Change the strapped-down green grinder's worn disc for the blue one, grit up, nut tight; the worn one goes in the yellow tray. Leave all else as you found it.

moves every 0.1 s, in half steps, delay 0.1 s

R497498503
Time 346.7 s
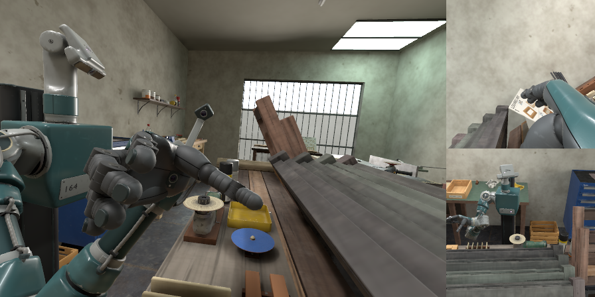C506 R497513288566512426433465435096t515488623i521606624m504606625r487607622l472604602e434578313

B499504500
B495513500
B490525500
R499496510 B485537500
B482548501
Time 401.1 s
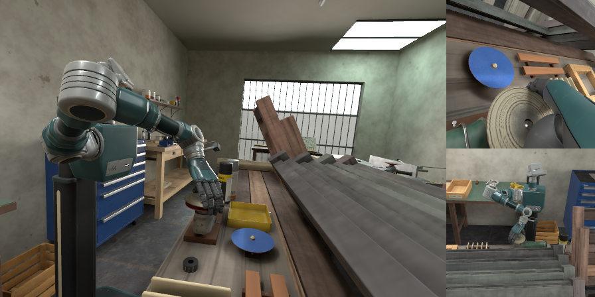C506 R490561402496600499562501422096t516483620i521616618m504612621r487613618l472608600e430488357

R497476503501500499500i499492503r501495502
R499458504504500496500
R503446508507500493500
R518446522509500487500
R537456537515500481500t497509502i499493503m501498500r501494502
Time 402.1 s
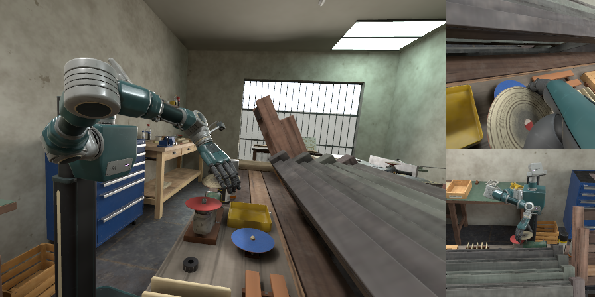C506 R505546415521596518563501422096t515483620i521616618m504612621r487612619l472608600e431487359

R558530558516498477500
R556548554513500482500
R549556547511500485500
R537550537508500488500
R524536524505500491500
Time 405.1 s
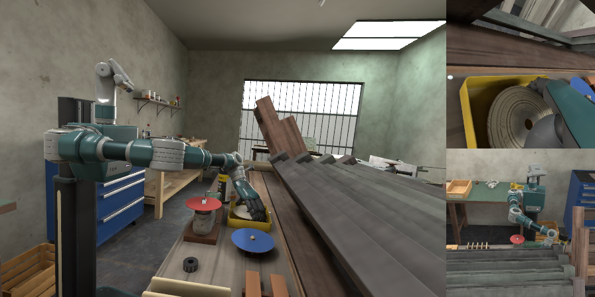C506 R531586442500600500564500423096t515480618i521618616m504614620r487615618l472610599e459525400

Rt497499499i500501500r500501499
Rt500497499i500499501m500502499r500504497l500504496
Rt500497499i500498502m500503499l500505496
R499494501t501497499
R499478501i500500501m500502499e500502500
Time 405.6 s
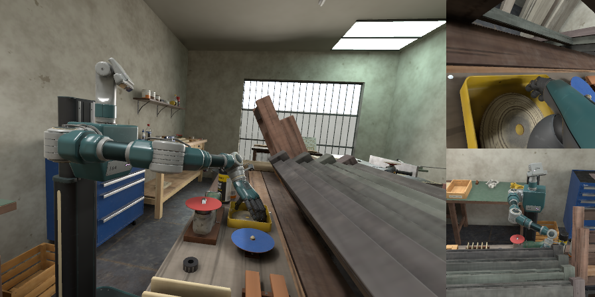C506 R532586442500600500564500423096t514476617i521619616m504617618r488619614l472613596e459525400

R497458500t499497497i500503497m500504497r499504498l499504496e501500499
R497434500501500499500t499494495i500507494m500508494r499507494l499505495e500486492
R497416494503500494500t501494496e499468486
R493410478505502491500t502496497l499504496e493456464
R488422459508502488500t501498498l499503497e488462443
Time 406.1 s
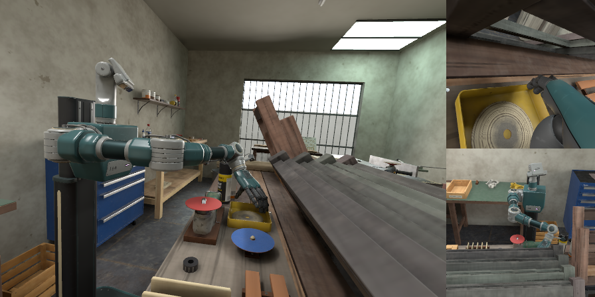C506 R532573442502600501564500423096t514469612i521624611m504625613r487625609l471619590e459522397

R484452434511502483500e476486410
R481482415515502478500
R479500402516504479500
R477504398515504481500
R478504396512502481500
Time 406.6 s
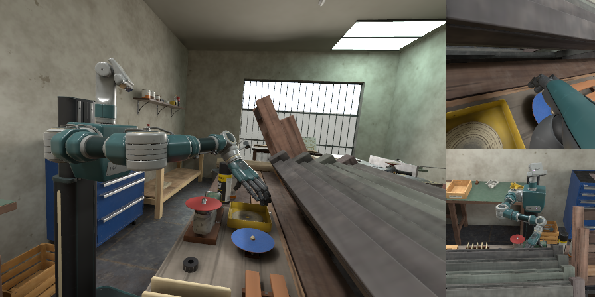C506 R528562424518598512561498421096t515467610i521625610m504627612r487626608l470622587e451518373

R480504398513502480500
R479504402513504480500
R480506412512504484500
R488506433
R496512453497502506500
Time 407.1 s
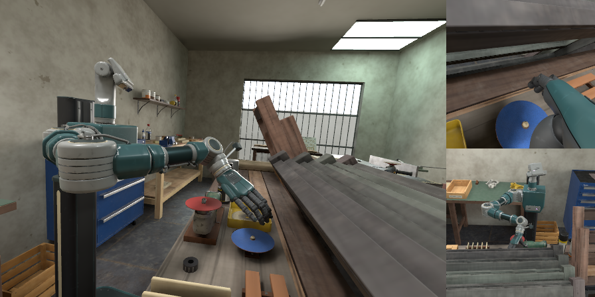C506 R524563397535591522559497419096t515467610i521625610m504627612r487626608l470622587e433523348

R504516471488502519500
R511520483483500528500
R514524494482500532500
R517528502482500532500
R516528509480500531500
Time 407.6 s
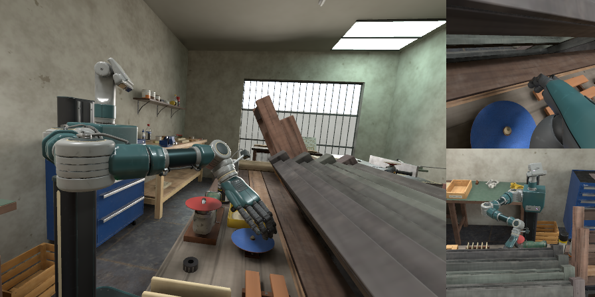C506 R525568389519597513558500419096t515467610i521625610m504627612r487626608l470622587e435522350

R515524511483500528500
R512516511485500522500
R507510507489500515500
R502504504
hold
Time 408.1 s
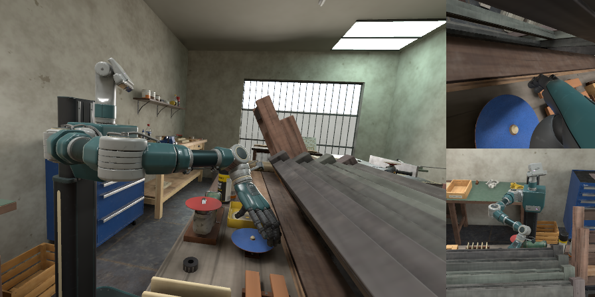C506 R528574390498600501559502419096t515467610i521625610m504627612r487626608l470622587e445521363

R497500503
hold
R499504504t500501501i500501500m500499501r500499501l500499501
R499518504t500504503i500499501m500498501
R499532504500502500500t500501500i500501500m500499500
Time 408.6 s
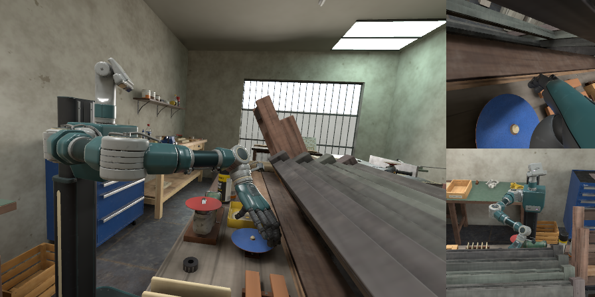C506 R528575390496600499559502419096t515467610i521626610m504626612r487626608l470622587e445521363

R497534503t501500500i500499501
R497528503t500499499
R499524501
R499518501
hold
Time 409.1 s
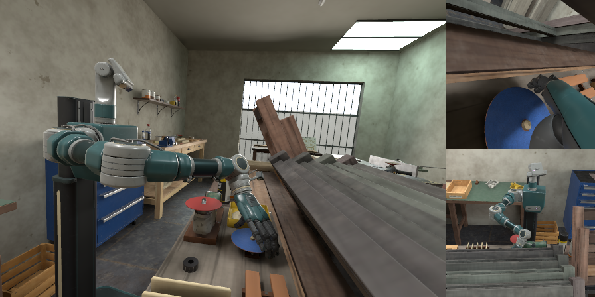C506 R528583390496600500558502418096t515469611i521625611m504625612r487625609l470621588e446525364

Rm500500501
Ri500498501
R499500501t500506504i500492506m500494505r500495505l501496505
Rt500510507i500488509m500488508r500489508l502491509
Rt500510507i500488508m500487509r500488508l501491509
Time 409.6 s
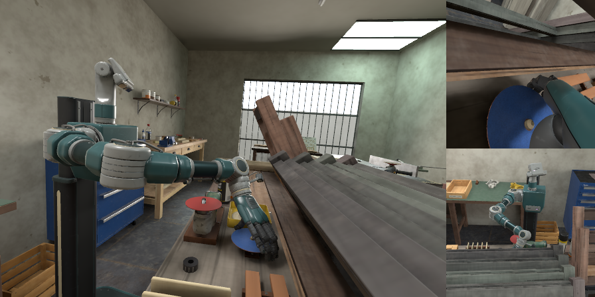C506 R528584390496600500558502418096t515470611i521622613m504624614r487625610l470620589e446525364

Rt500502503i500499500m500488508r500488508l501489508
Rt500498499i500494503m500501499r500495504l500495504
Rt501501500i500493503
Rt500503500m500504496
Rt500507503i499493504m500498501r501498501l500497502
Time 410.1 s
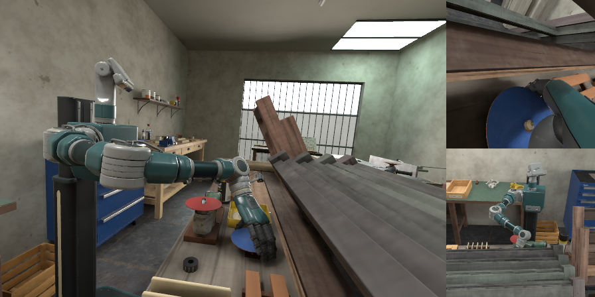C506 R528584390496600499558502418096t515472614i522616618m504614621r487612619l472609599e446525364

Rt499505502r501497501
Rt499504502i499492504
Rt498503501i499489504r500496501
Rt498503501i499488504m500499500
Rt498504501i499488504
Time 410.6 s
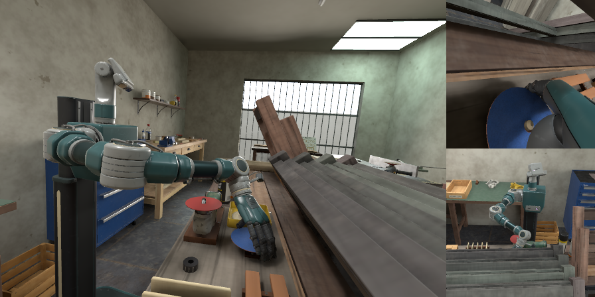C506 R528584390497600499558501418096t516478617i522616619m504612621r488611620l472606601e446525364

hold
Rt499504502m500499500
Rt499505502i499489504m500498500r501496501
hold
Rt498507503i499488505
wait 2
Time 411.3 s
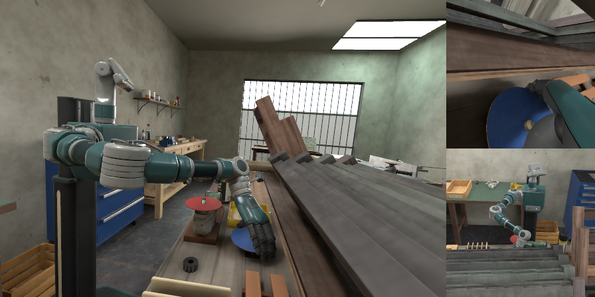C506 R528584390497600499558501418096t516480618i522615619m504610621r487610620l472606601e446525364

R499500501
R499498501
R499496501t498506501i499486505
R499494501
R499492501
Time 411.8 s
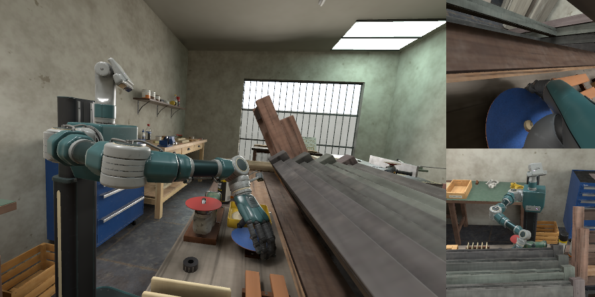C506 R528583390496600499558502419096t515480619i522615620m504610621r487611619l472606601e446525364

R499488501t498504501i499489504m500498501
R499486501
R499488501
R497488503
R497484503
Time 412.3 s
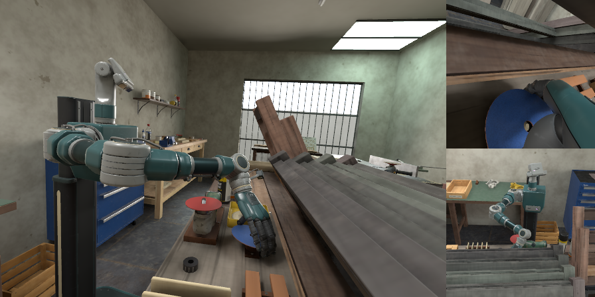C506 R528581390496600499558502418096t515480618i522613620m504609622r487610619l472606601e446524363

R499480501
R499470501
R500454503t497504501i499491503
R499432504
R497414503
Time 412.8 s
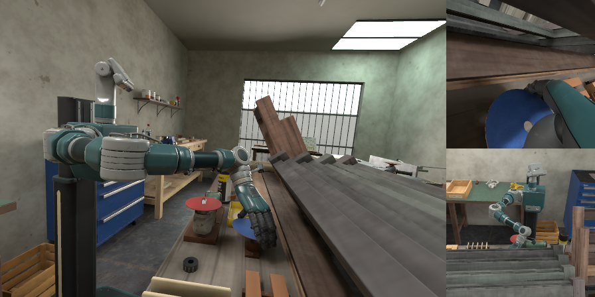C506 R528574390496600500558502418096t515480618i522613620m504609622r487610620l472606601e445520363

R486408506
R471412511
R444438519t499504501i498492503r501496502
R421468528
R408492530e470482467
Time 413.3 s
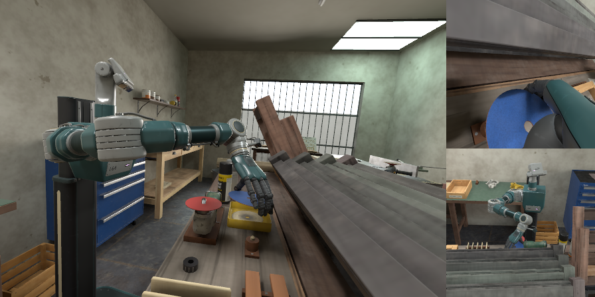C506 R522553392497600499558501418096t514480618i522613620m504609622r487610620l472606601e443510361

R407500531t499503501r501493502e466460472
R407506531e465444479
R408506532e468448484
R423506528e474454493
R444506519500500503500e483470495
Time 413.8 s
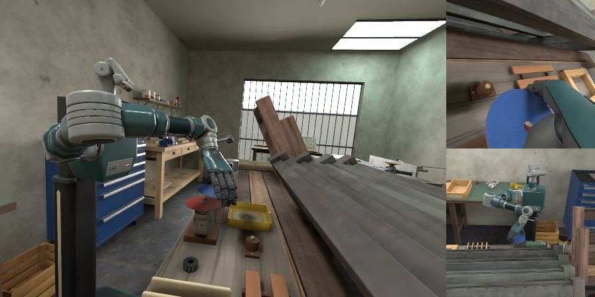C506 R498552400497600499558501419096t515480618i521613620m504609622r487609620l472606601e434499354

R468504511m501498501r501495502
R486502506
hold
hold
hold
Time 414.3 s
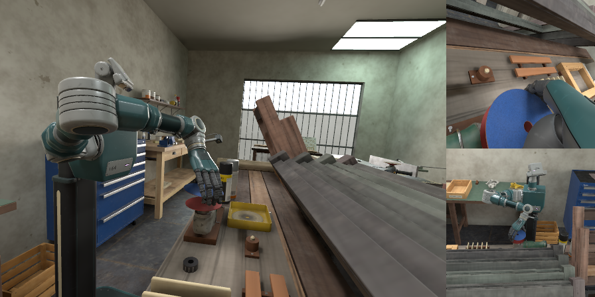C506 R490553402496600499558502418096t515480618i521613620m504609623r487610620l472606601e432495354

hold
R499508501500500492500i499493503r501493502
R501518501501500484500
R500522500501500482500
R500522500501500484500
R500522503
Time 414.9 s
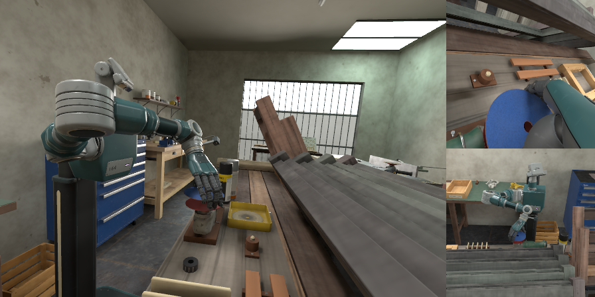C506 R491556402505600500558497419096t515480618i521613620m504609623r487609620l472606601e431497352

R500522503500500497500
R500522503
R499522501
hold
R497504503
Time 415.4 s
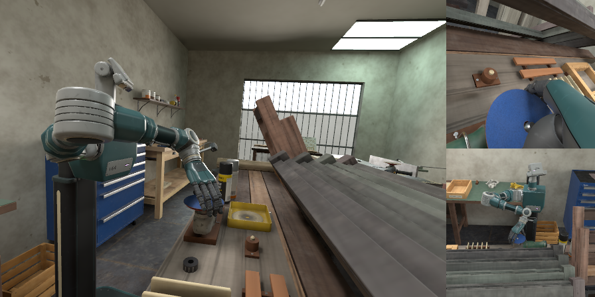C506 R491562402509600500558495419096t516480618i521613620m504609623r487609620l472606601e432501351

hold
hold
Rt497503502i500495502m500499500r501496501
Rt498501501i500498501r500498501
Rt500501500i500501500m500501500r500501500
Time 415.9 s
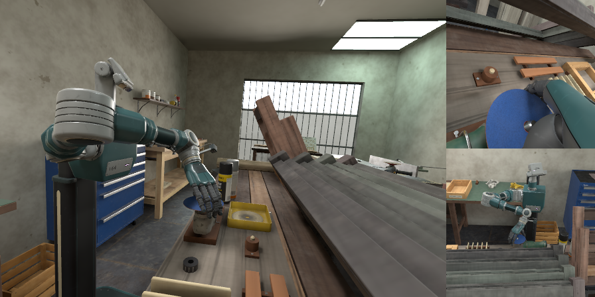C506 R491563402509600500558495419096t515478618i521614620m504609623r487609620l472606601e432501351

Rt501500499i500501499m500502499r500501499l500501499
Rt500499499i500501499m500502499r500501499l500503498
Rt500497498i499501498m500502498r500502499
Rt498494497i499506495m500508495r501504497l500507495
Rt497490493i499511491m500512492r501517488l500510492
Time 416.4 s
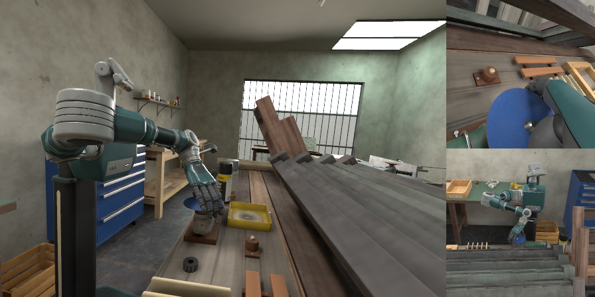C506 R491563402509600500558495419096t516476616i521617618m504612621r487613619l472609599e432501351

Rt498491492i500508494m500511493r501514489
Rt499495493r500508493l500505495
Ri501500500m500503498r500500499l499504496
Rt500500499l499504496
R499496501l499504496
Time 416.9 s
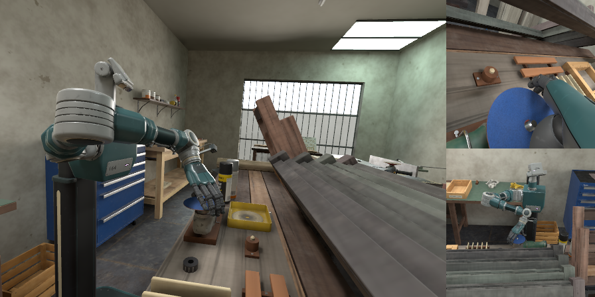C506 R491563402509600500558495419096t514465606i521626611m504625613r488626608l472618592e432501351

R499480501t501500500
R499460501499498499500t501501501
R496440499500492494500t501502503
R494432492499486489500t501502504
R489450474499478483500
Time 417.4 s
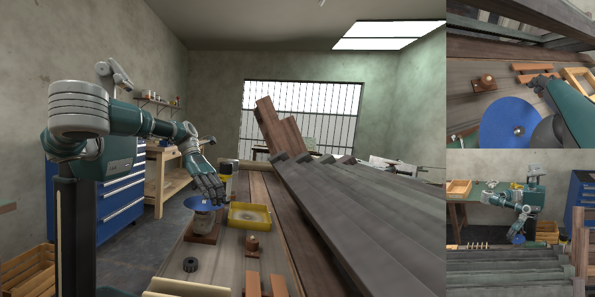C506 R491554401511599500561493421096t515467608i521625611m504625612r488626608l471621588e429498350

R485476457499472480500t500501502
R480494439498470479500
R477498427499470477500
R472500423499470477500
R472502423499470477500
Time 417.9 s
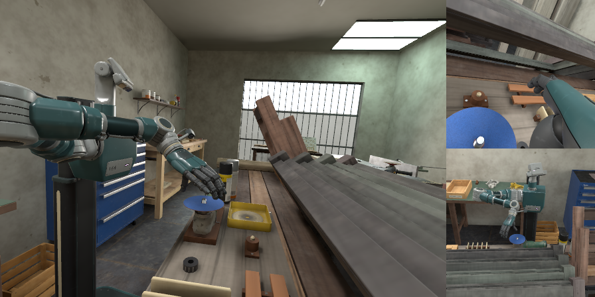C506 R487549386529596504576479439096t515468611i522625611m504625612r488626608l471621588e407502335

R475502426499470477500
R478500429498472479500
R480500441499478483500
R485500460501484487500
R493498480500492492500
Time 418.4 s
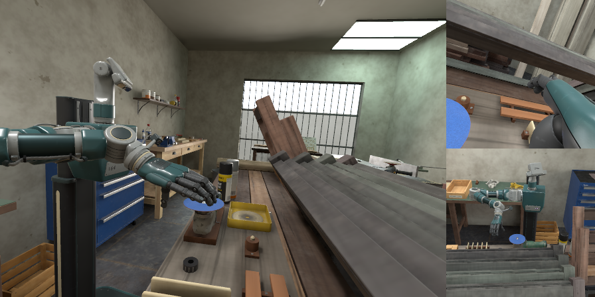C506 R482549368544589512584465459096t515468611i522625611m504625612r488626608l471621588e373517326

R497498494500498497500
hold
hold
R499500501i500499501
Rt500502501i500497503m500499501r500498501
Rt501507506i501491508m501495505r499480507l500494506
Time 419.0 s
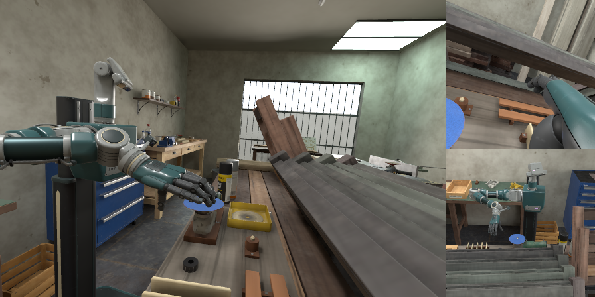C506 R482549366545588513584463461096t515468611i521625612m504625612r488626609l471621588e368519326

Rt500514509i502485510m501488509r500435498l503463518
Rt500516509i502484509m502485510r502423472l507428503
Rt502512506i501489506m501487508r503443455l507429469
Rm501492504r502478465l505459457
Rt500503501l502490470
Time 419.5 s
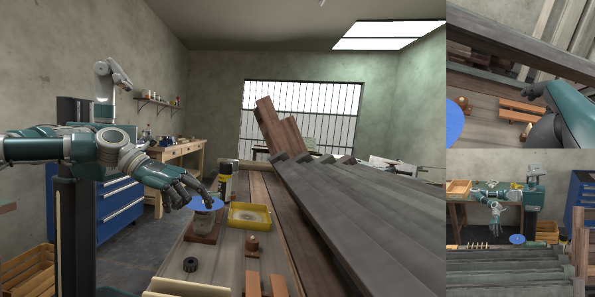C506 R482549366545588513584463460096t516486622i524607624m506609624r489542578l478541580e368519326

Rl500501490
Rr500500498l500500496
Rt499500500r501500498
Rr501500498l501500498
Rr500500498
Rr500500497
hold
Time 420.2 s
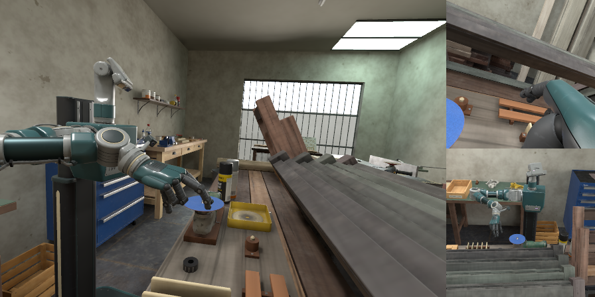C506 R482549366545588513584463461096t515488623i524606624m506606625r490540568l479539560e368519326

Rt500505501i500496501m500498500
R502504504499500504500t500512501i500491501m500493500
R504510504496500513500t500516501i500486501m500488500
R509520505494500522500t500514500i500488500m500487500
R510526507490500529500t499513500i500489500m500487500e550474502
R512530508489500533500t499507500i500489500m500488500e557470503
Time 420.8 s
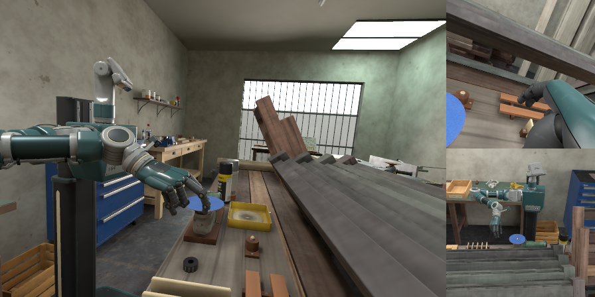C506 R482551366538592511587469461075t516504624i523591626m506595625r490540566l479539560e372517326

R513528506490500534500t500506500i500496500m500490500e560472506
R510530507490500534500i500496500m500495500e561472510
R509528505489500533500i500499500m500500501
R509540505493500526500t500509500i500494500m500497500r500501498l500500499
R509560505495500517500t500499500i501500500m500499500r500501500l500499500
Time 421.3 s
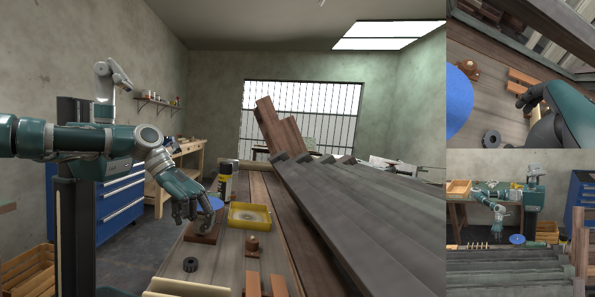C506 R485560367508600502593494463054t515513624i523582626m506582625r490540566l479539560e388509328

R503564503t500499500i500499500m500498500l500499500
R500552503i500501500r500500501
R497532503
Rl500501500
hold
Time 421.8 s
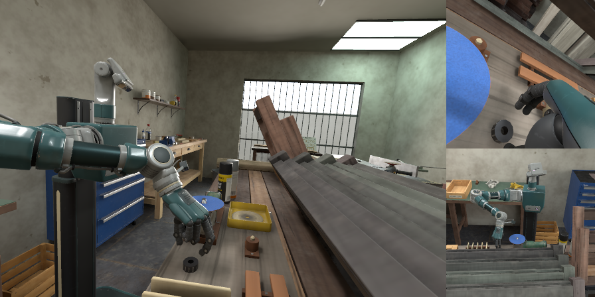C506 R485574367500600500593500463052t515514624i524580626m506580626r490540566l479538560e394512328

hold
R500516503t500501500i500499500m500499500
R500534503
R499542501
R499536501
